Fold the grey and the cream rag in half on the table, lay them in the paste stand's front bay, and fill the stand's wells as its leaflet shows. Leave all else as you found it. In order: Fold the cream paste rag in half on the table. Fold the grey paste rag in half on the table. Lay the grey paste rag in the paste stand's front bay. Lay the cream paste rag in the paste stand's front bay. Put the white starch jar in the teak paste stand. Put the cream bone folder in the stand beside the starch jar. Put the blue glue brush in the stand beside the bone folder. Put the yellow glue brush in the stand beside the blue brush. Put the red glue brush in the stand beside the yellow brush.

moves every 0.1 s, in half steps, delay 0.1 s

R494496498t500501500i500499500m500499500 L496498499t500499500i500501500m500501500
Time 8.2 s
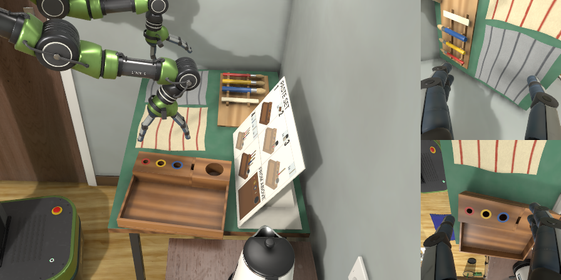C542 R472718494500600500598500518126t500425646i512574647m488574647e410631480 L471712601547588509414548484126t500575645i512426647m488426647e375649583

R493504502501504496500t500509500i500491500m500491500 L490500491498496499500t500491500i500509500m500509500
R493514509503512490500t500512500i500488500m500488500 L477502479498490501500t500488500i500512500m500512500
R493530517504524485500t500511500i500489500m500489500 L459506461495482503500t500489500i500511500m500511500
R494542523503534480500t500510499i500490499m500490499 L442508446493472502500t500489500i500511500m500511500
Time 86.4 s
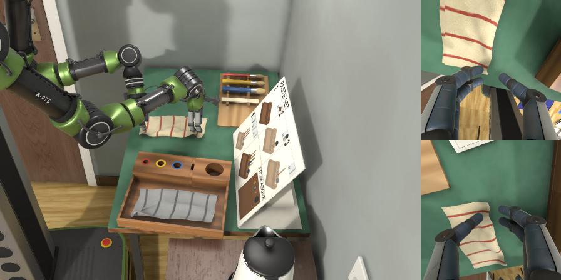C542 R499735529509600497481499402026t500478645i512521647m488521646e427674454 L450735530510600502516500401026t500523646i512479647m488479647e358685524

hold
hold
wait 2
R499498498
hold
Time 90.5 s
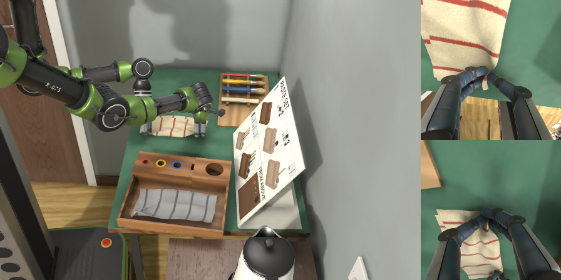C542 R501750532501600501491501400000t500487642i512493643m488501645e438665460 L451750533500600502505502400000t500501644i512486646m488483646e367687526

hold
hold
R497496495 L499496498
R497488495 L501488498
R499474496 L501474498
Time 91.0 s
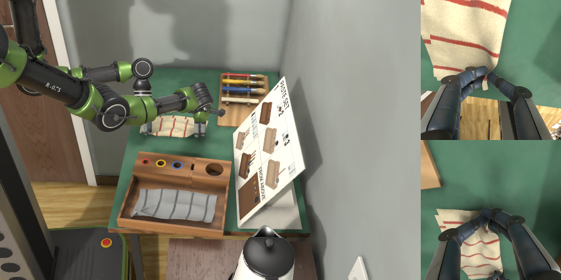C542 R501750532501600501491501400000t500487642i512492643m488500645e438665460 L451749533500600502505502400000t500501644i512486646m488483646e367687526

R499466498t500514494 L501464498
R499470498 L499470498t500483489
hold
hold
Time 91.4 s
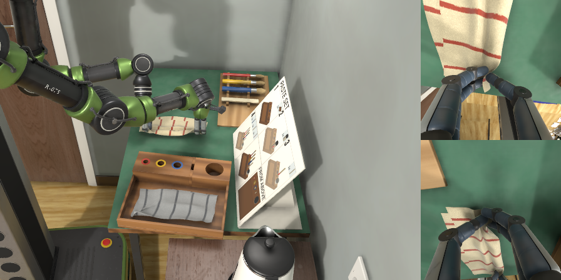C542 R501746532500600500491500400000t500488642i512492643m488499644e436667459 L452745533500600502506502400000t500500643i512488646m488485645e367687526

Rt500514494
hold
hold
hold
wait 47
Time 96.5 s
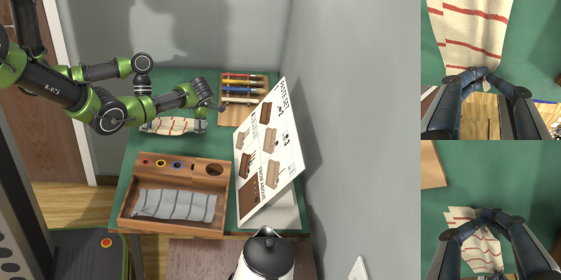C542 R501745532500600500491500400000t500488642i512492643m488498644e436667459 L452745533500600502506502400000t500500643i512488646m488485645e367687526

hold
R497472497501502498500 L499474496501498498500
R497444495501506496500 L500448494503496497500
R496420493501508496500 L500424492504494495500
R495406488502510494500 L498412491504492495500
R496400484502510494500 L499406487504492495500
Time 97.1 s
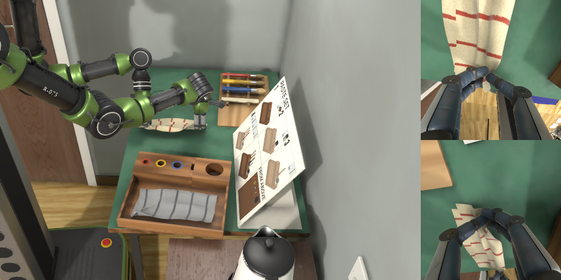C542 R501738532502600501489501401000t500488642i512492643m488498644e434669457 L452738533502600503507503400000t500500643i512488646m488485645e366687526

R498400479504510495500 L501404482504492495500
R501404465503510497500 L502406469504492493500
R504406449505510497500 L504408457506494493500
R506414427507510498500 L505414437507496496500
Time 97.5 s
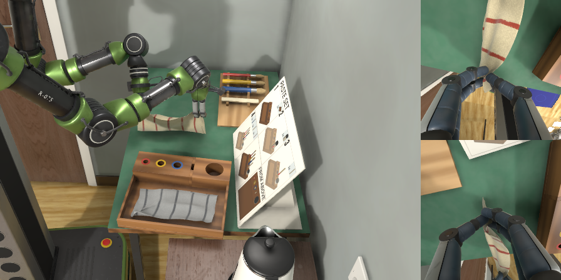C542 R501723529505600502484503401000t500488642i512492643m488498644e430673453 L452723530505600505512504401000t500500643i512488646m488485645e365687527

R507420407509508498500 L509420417511500497500
R510434389511508499500 L512432399511502499500
R511446379513506499500 L513442387513504499500
R513458373513506499500 L513454381513504499500
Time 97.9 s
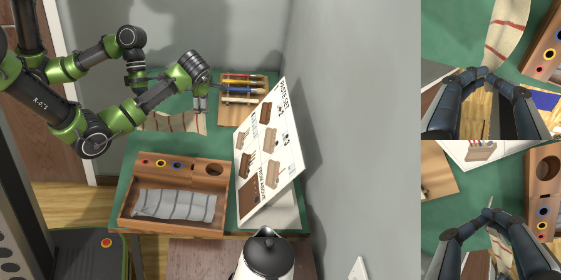C542 R502711518507600506479507402000t500488642i512492643m488498644e427677446 L454711521507599510513509401000t500499643i512488646m488485645e368687530

R513468371512504501500 L512466377513506499500
R512480368514504502500 L513478373513506499500
R512488368514504502500 L513486371512506501500
R513496366514506502500 L513494371512504501500
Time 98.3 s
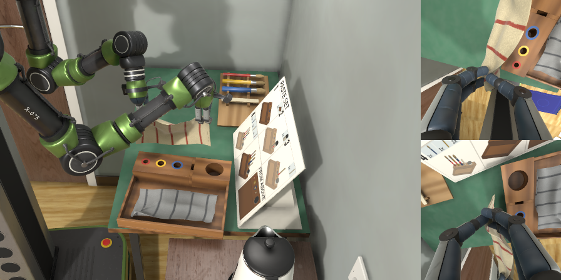C542 R505704495507599514476516404000t500488642i512492643m488498644e424681435 L456704500508598519510518402000t500499642i512488646m488485645e378688530

R513500366514506502500 L513498373512504501500
R513502366514506502500 L513502373514504502500
R511504370514504502500 L512502377512506501500
R511502387512504501500 L509502393510504501500
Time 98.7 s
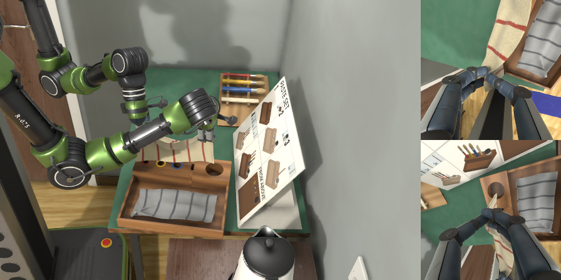C542 R507703474507597522473523407000t500488642i512492643m488498644e420683426 L459704479507596526508526404000t500499642i512488646m488485645e390687523

R507502408510502501500m500487493 L507500415508504500500
R504502443506502500500 L502500447
hold
Rt500514494 Lt500484490
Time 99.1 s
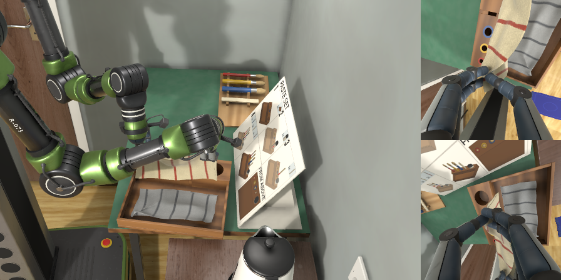C542 R509704457507596529471530409000t500488642i512492643m488498644e419684421 L461704464507595532505532405000t500499642i512488646m488485645e398685514

L498498499
hold
hold
hold
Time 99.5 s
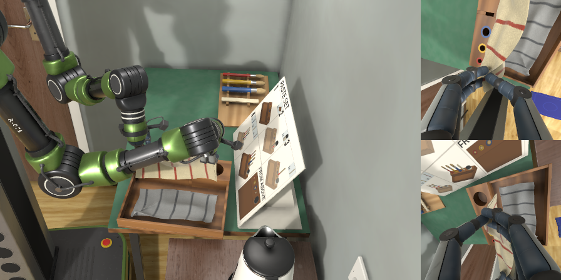C542 R509704456507595529471530409000t500488642i512493643m488498644e418684421 L461704463507595532505531405000t500499642i512488646m488485645e398684513

hold
R497498503 L497498503
hold
hold
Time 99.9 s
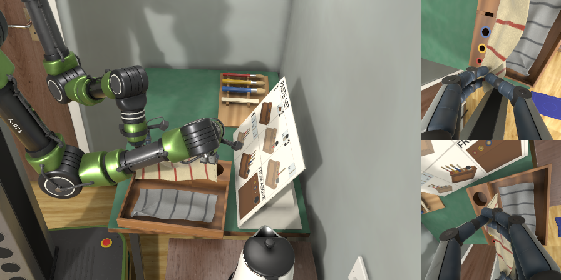C542 R509704456507595529471530409000t500488642i512493643m488498644e418684421 L461704463507595532505531405000t500499642i512488646m488485645e398684513

hold
hold
hold
hold
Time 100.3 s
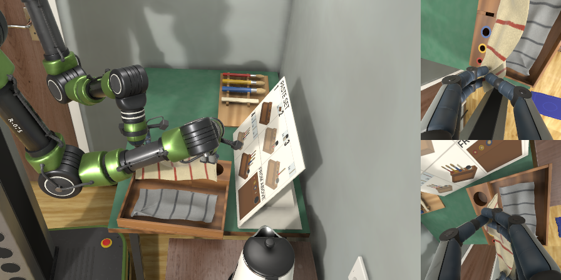C542 R509704456507595529471530409000t500488642i512493643m488498644e418684421 L461704463507595532505531405000t500499642i512488646m488485645e398684513

hold
hold
hold
R498510501508500502500 L499514502508500500500
R497524503514498502500 L499528504516498500500
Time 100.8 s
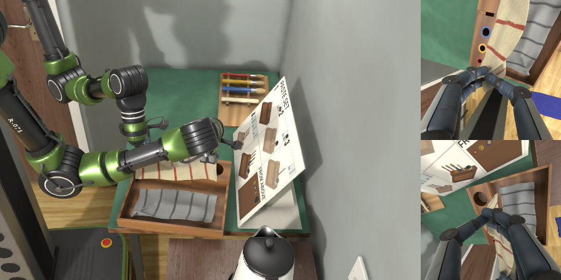C542 R509704456507595529471530409000t500488642i512493643m488498644e418684421 L461704463507595532505531405000t500499642i512488646m488485645e398684513

R498542508520498502500 L500546508520498502500
R499554512523498500500 L501558513522498502500
R500562516521500500500 L501566517518498501500
R500566516516500500500 L500568516515500500500
